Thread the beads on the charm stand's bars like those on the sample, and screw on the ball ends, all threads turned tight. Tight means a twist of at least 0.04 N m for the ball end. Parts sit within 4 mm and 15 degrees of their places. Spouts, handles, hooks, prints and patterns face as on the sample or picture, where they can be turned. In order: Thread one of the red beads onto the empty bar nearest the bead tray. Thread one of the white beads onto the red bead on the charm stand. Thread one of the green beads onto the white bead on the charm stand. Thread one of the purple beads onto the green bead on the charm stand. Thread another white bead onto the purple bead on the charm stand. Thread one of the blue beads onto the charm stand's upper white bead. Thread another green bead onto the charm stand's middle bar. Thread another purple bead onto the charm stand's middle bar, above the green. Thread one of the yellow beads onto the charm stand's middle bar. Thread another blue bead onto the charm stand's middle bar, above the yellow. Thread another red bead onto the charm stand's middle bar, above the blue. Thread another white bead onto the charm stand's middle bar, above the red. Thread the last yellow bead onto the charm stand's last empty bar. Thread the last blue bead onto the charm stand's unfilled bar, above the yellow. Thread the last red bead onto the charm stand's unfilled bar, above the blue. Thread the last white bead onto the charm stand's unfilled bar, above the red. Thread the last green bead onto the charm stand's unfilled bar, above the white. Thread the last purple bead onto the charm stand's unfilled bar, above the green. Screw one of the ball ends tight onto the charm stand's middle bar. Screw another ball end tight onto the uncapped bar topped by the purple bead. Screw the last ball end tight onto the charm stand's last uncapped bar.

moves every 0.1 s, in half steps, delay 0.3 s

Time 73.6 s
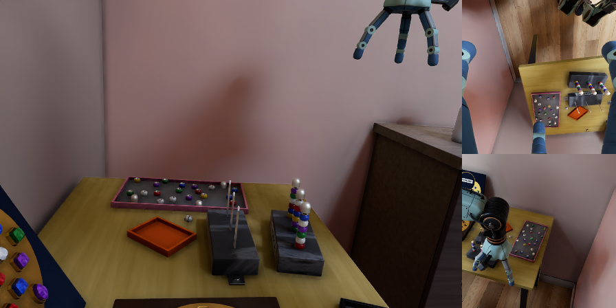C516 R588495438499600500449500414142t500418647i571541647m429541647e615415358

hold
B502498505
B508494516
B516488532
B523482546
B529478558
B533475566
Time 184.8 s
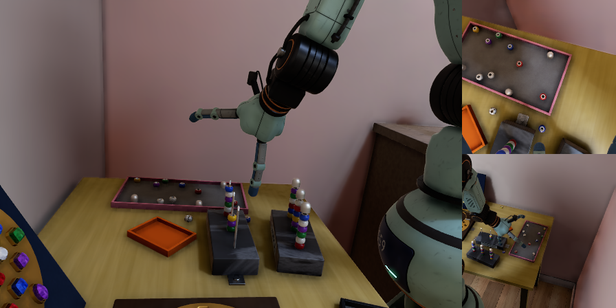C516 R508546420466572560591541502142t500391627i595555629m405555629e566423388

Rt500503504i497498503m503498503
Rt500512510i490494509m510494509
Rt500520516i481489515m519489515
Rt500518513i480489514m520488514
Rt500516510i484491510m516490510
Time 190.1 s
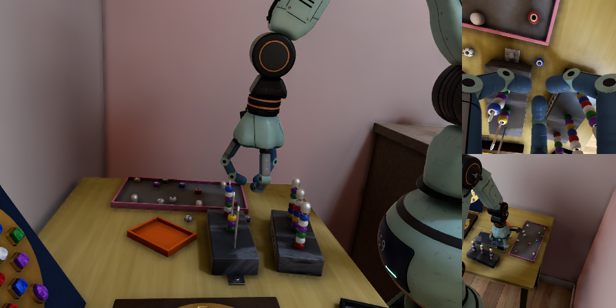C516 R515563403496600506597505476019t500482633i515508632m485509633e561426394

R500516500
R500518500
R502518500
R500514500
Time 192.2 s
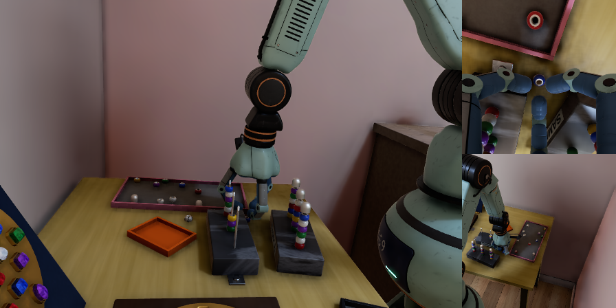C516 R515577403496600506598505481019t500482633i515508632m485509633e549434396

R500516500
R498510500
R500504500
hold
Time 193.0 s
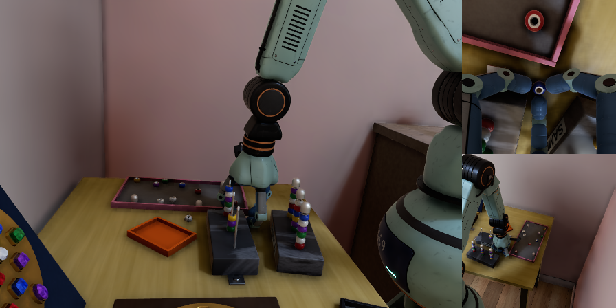C516 R515581403496600506598505481018t500483633i515508632m486508633e546436396

Rt500504500i496498500m505498500
Rt500501499i498499499m502499498
hold
hold
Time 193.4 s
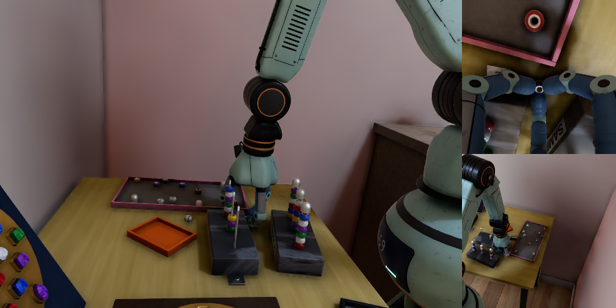C516 R515580403496600506598505481009t500488634i511507633m489506634e546436396

Rt500501499i499500499m501500499
Rt500500501i500500501m500500502
R498504500t500498501i502501501m498501502
Rt500501499i499499499m501500499
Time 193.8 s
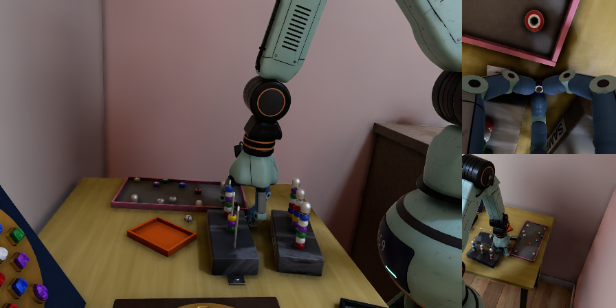C516 R515581403496600506598505481010t500487633i511506633m489506633e546436396

R500504500t500502498i497499498m502499498
R500504500i497499499
Rt500502499
hold
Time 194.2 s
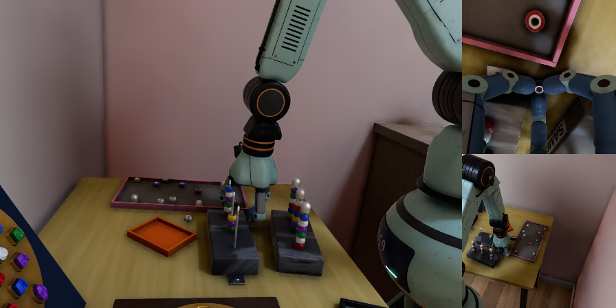C516 R515581403496600506598505481010t500487633i512506632m489506632e545437396

hold
R500484500
R500464500
R500448500498504500500
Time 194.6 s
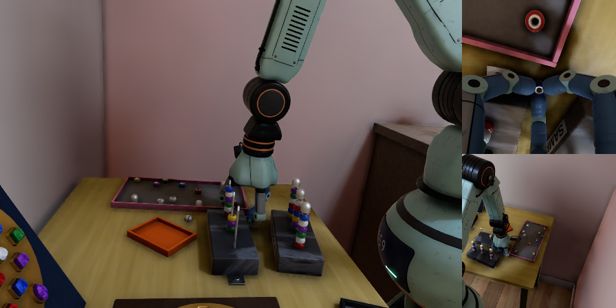C516 R515581403496600506598505481010t500487632i511507632m489506632e545437396

R500444498498508500500
R498454492498518500500
R495466487498530500500
R494474485498536500500
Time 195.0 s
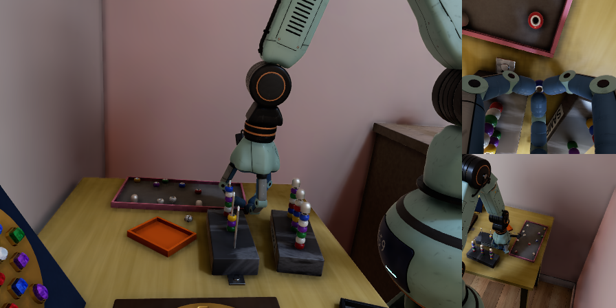C516 R515571403496600505597505478010t500487632i511507633m489506632e554430396

R494478485498538500500
R494480485498538500500
R494480485498536500500
R494480485498536500500
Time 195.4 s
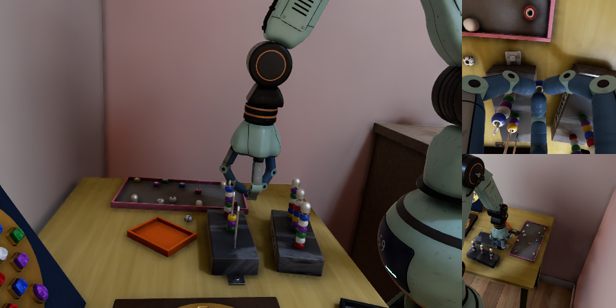C516 R514565400496600505589505454010t500487632i511507633m489506632e559427394

R496482484498536500500
R494482483498536500500
R494482485498536500500
R494482485496536501500
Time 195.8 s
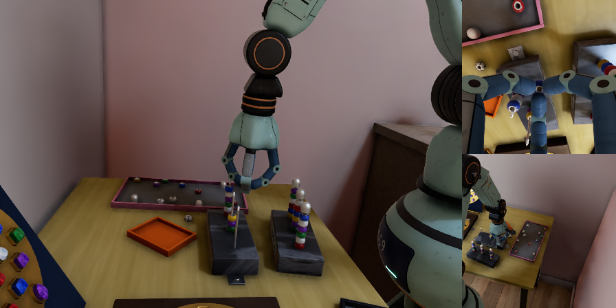C516 R513560397497600504573505432010t500487632i511507633m489506632e562425392

R494482485496536501500
R494482485498536500500
R494482483498538500500
R494484483498536500500
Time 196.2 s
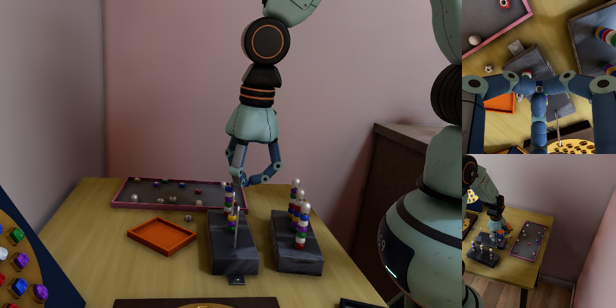C516 R511556393497600503551504414010t500487632i511507633m489506632e564424391

R494484485498536499500
R494484485498536499500t500501500i498498498m503500499
R496486483498536500500
R493488481500536500500
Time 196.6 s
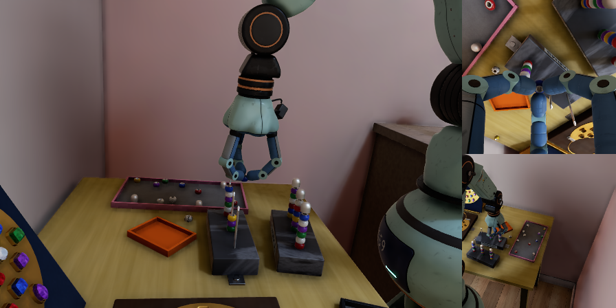C516 R510552389498600502525502403010t500487632i511507633m489506632e566423390

R493488481500536498500
R493492481498536499500
R493496481498536500500
R493500479498536500500t500502499m501498499
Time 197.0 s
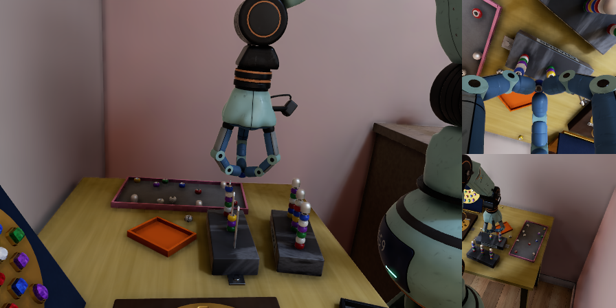C516 R509549385499600502498502400010t500487633i511506633m490507633e567423389

R493502479498536500500
R494510483498532500500
R496514484500526500500
R498510490
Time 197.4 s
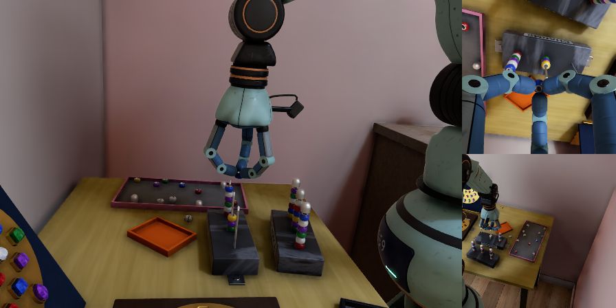C516 R507549381499600500470500405009t500487633i511506633m490506633e566423388

R500502498500504500500
hold
hold
R498510500
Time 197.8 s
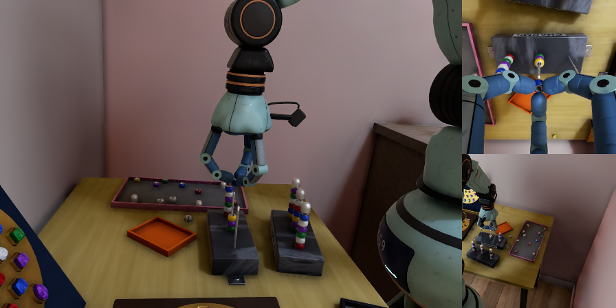C516 R507551379500600501459500409009t500487633i511506633m489506633e564424387

R498518499
R498518499
R500516500
R500518500
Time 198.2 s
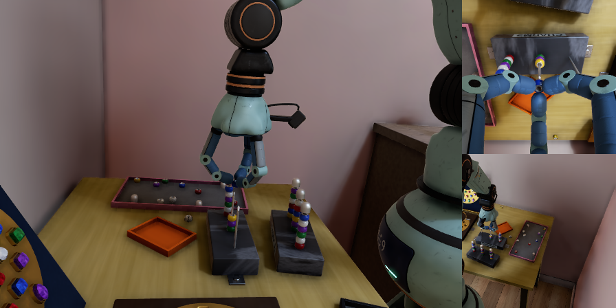C516 R507553379500600500459500409009t500487633i511506633m489506633e563425387

R500522500
R500534500
R500544500
R500538500
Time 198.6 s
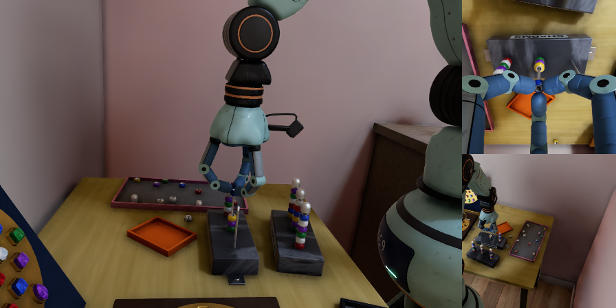C516 R506557379500600500459500409009t500487633i511506633m489506633e560427387

R500524500i499499499m501499499
Rt500501500i499500500
R500502500t500499500i501501500m499501500
Rt500496500i503502500m497502500
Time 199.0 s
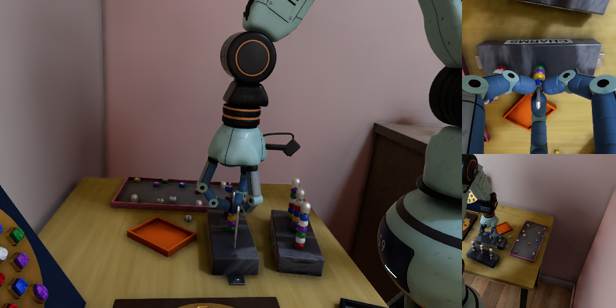C516 R506565379500600501459500409009t500487633i511506633m489506633e554430386

Rt500495500i504502500m496503500
hold
hold
hold
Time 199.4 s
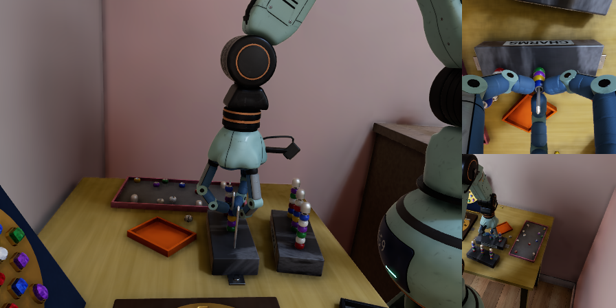C516 R506565379500600501459500409015t500484633i513508633m487507633e554430386

Rt500500499
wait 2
R500478500
R500454502
R501436504
R500434510500498498500
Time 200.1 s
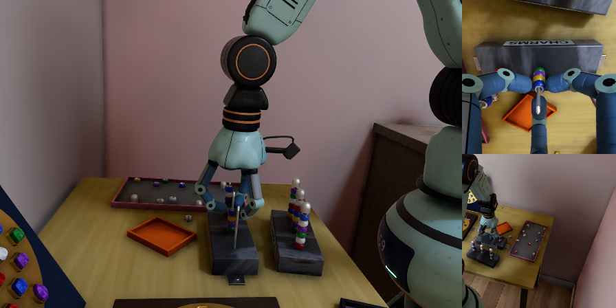C516 R506565379500600501459500409019t500482632i515508633m485509633e555429386

R501456537500494498500
R501484564500492498500
R500508586500488500500
R503524596500484500500
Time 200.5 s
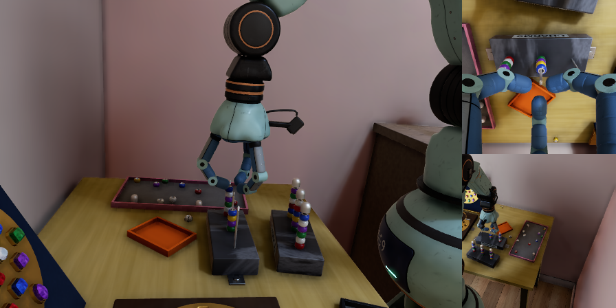C516 R507551381500600500460500408019t500482632i515508633m485509633e564424389

R505544596500484500500
R503560588500484500500
R502572578502486500500
R501576565502486500500
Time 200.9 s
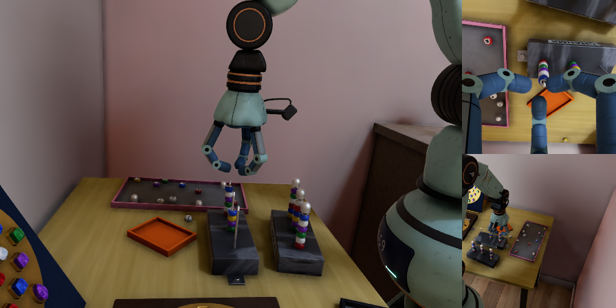C516 R507554400500600499469499405019t500482632i515508633m485509633e561426395

R501566547502490500500
R501546529502494501500
R501524512
hold
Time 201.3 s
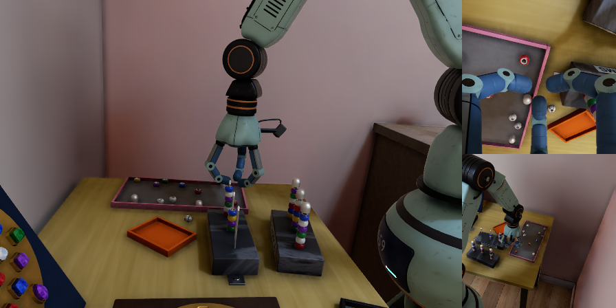C516 R508569416501600499480499402019t500482632i515508633m485509633e550434404

R500500500500500500500
hold
R500500500
R502502500
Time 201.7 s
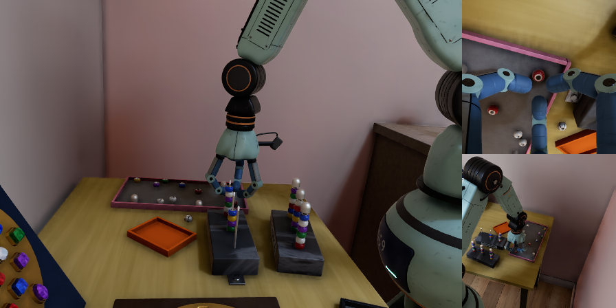C516 R508574418500600500481500402019t500482632i515508633m485509633e548436405

R502512501496500493500
R503524505493500487500
R501526506
R500522502
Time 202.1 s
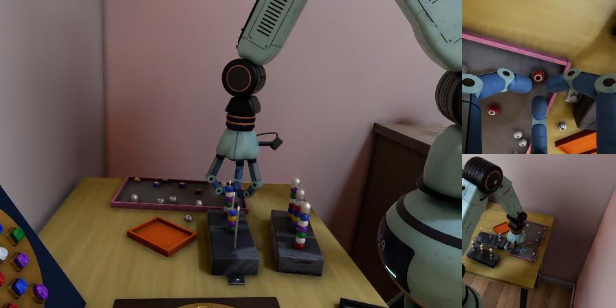C516 R508575418502600499481499402019t500482632i515508633m485509633e547437405

R500510500500500500500
hold
R500500500
Rt500505500i495498500m504497500
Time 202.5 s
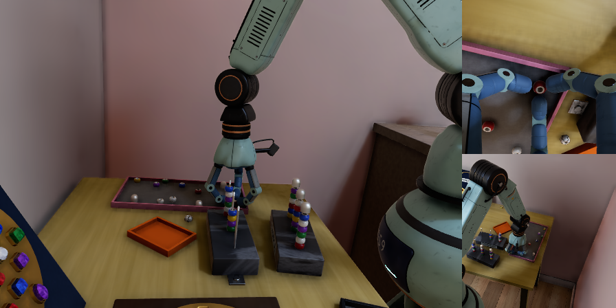C516 R508579419506600497481498402019t500482632i515508633m485509633e543441407

hold
Ri495498500m504497500
Rt500504500i495497500m505497500
Rt500504501i499500500m501500500
Rt500500499i498499498m502499498
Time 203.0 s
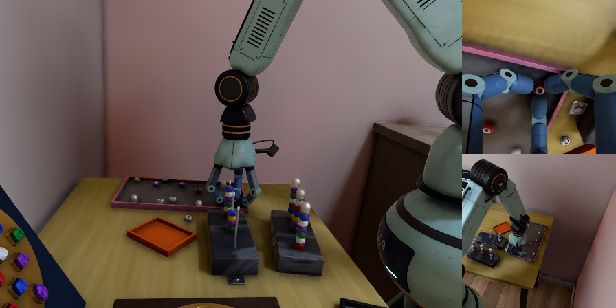C516 R508579419506600497481498402011t500487632i512507633m488507633e543441407

Rt500500498i497499497
Ri497498497m503498498
Rm502499499
Ri498499499
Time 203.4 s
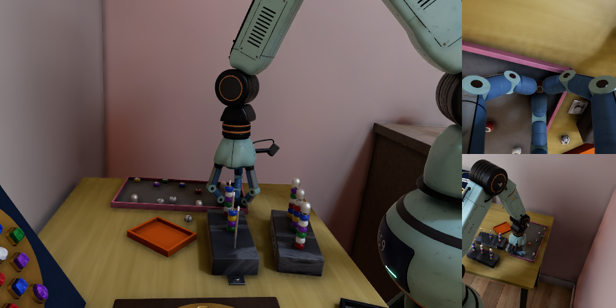C516 R508579419506600497481498402010t500488633i511507633m489506633e543440407

hold
R500498498
R499480494500502500500
R498460484500504500500
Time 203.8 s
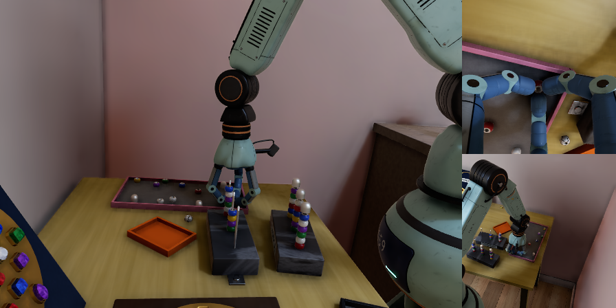C516 R508579419506600497481498402010t500486632i511506633m489506632e543440407

R499440461500508502500
R500428440502510501500
R500424430502512501500
R499426426503514503500
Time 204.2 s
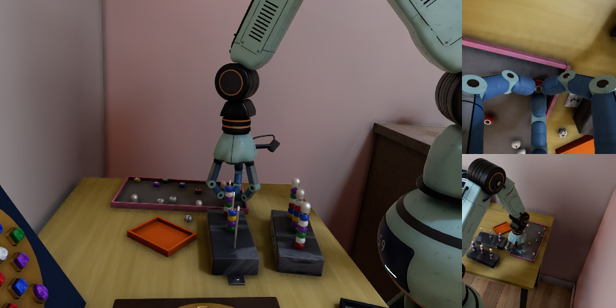C516 R508573416505600497479498402010t500487632i511506633m489506632e548435403

R498432422503514503500
R497440418501514504500
R496458415500514502500
R496478415500512502500
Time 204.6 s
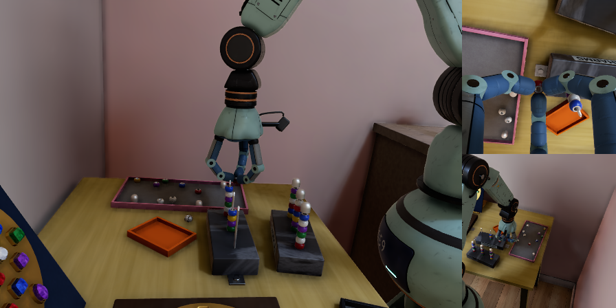C516 R508557401503600499470500405010t500487632i511506633m489506632e561426394

R497500435500510502500
R498512459
R500512482498502500500
hold
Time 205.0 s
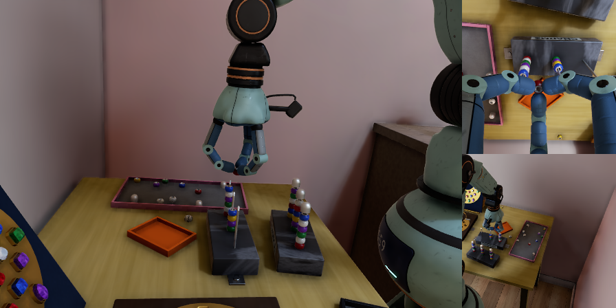C516 R507549383500600500461500408010t500487632i511506633m489506632e565424388

hold
hold
R500510500
R498518499
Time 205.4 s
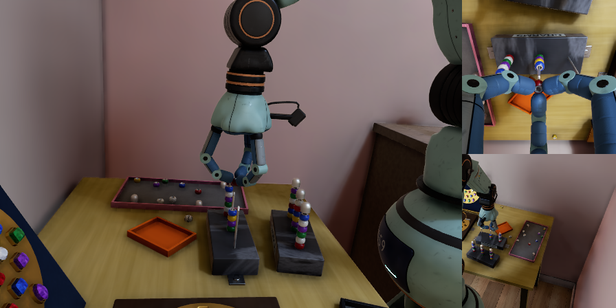C516 R507551379500600500459500409010t500487632i511506633m489506632e564424388

R498520499
R500520500
R502526500
R500534500
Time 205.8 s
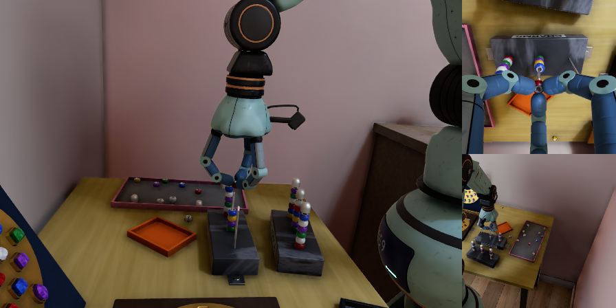C516 R507554379500600500459500409010t500487632i511506633m489506632e562425387

R500534500t500502499i499498498m501499499
R500526500t500501499i499498499
R502512500t500501500i500499500m500499500
Rt500499500i501501500m499501500
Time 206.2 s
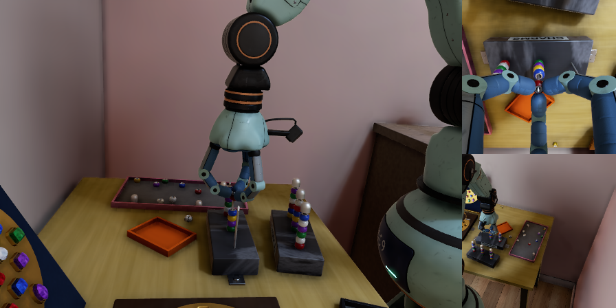C516 R507560379500600500459500409010t500487632i511506633m489506633e557428387

Rt500496500i503502500m497502500
Ri503503500m497502500
Ri504503500m497502500
Ri502502500
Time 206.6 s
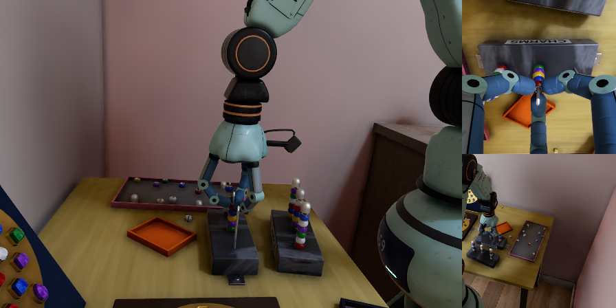C516 R507562379500600500459500409010t500486632i511506633m488506633e556429387

hold
Rt500500501
hold
hold
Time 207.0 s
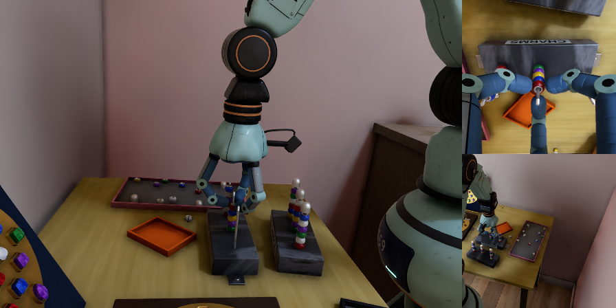C516 R507562379500600500459500409019t500483632i515509633m485508633e556429387

R500480500
R499460502
R495446505500502500500
R488446511
R469466526500506500500
R449492545500510500500
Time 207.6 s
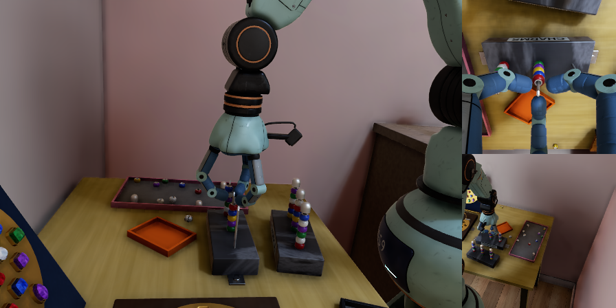C516 R507556379500600500459500409019t500483633i515509633m485508633e561426387

R434512559500514500500
R429524563500514500500
R429534563502514500500
R431542562502516501500
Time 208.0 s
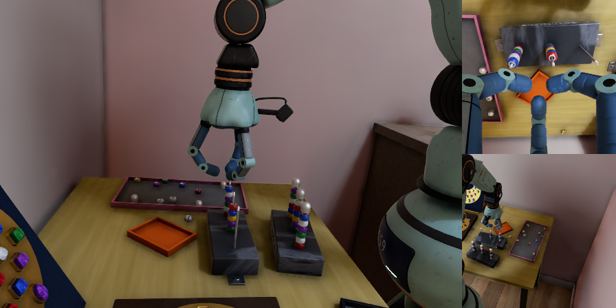C516 R499551386500600499454500411019t500483633i515509633m485508633e558428390

R436548559500516502500
R438554558500514502500
R439558554500514502500
R444556549500514502500
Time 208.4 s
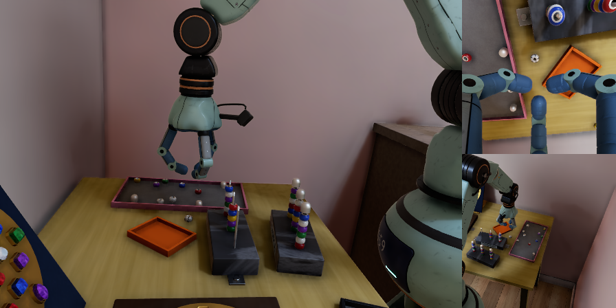C516 R483559400500600500444500417019t500483633i515509633m485508633e544438396

R459546537502510501500
R475532523502506501500
R488516511500502502500
R497506503
